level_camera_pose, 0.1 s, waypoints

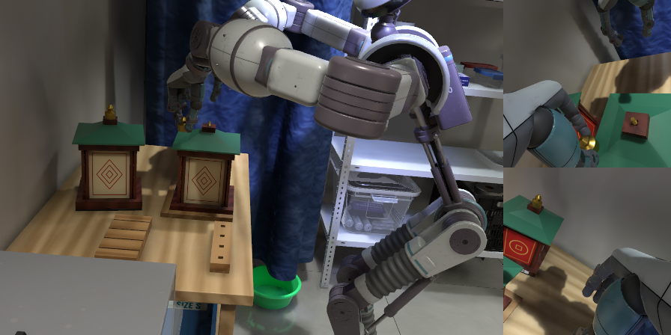R -121 349 1512, 0 100 0, -100 0 -2, 52, tips 21 22 153, 30 94 155, 6 94 154. L -140 360 1228, -1 100 -1, 70 0 -72, 10, tips 21 -37 153, 23 -80 155, 9 -55 79. Base. Camera 1410, 4 35 93, 100 -10 0
R470587628500600500400500498052t500500500i500500500m500500500 L465590557499600499570500428010t500500500i500500500m500500500 B500500500

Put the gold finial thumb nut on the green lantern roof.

L478583568500600500561500421000t501490498i501508498m500500501
